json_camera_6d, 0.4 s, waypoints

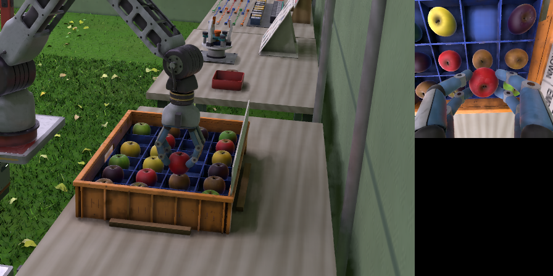R -70 52 1709, -5 94 35, 99 9 -11, 39, tips 19 -27 146, 18 28 146, -18 26 146, -18 -27 146. Base. Camera 797, 6 -93 -35
{"arm": {"position": [-0.070, 0.052, 1.709], "rotation": [0.137, -0.341, 0.930, 0.989, 0.093, -0.112], "gripper": 0.039, "thumb": [0.019, -0.027, 0.146], "index": [0.018, 0.028, 0.146], "middle": [-0.018, 0.026, 0.146], "ring": [-0.018, -0.027, 0.146]}, "base": [0.000, 0.000, 0.000]}

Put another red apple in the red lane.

{"arm": {"position": [-0.057, 0.015, 1.797], "rotation": [0.138, -0.344, 0.929, 0.989, 0.095, -0.112], "gripper": 0.024, "thumb": [0.019, -0.009, 0.140], "index": [0.018, 0.002, 0.137], "middle": [-0.018, 0.002, 0.137], "ring": [-0.018, -0.002, 0.137]}, "base": [0.000, 0.000, 0.000]}
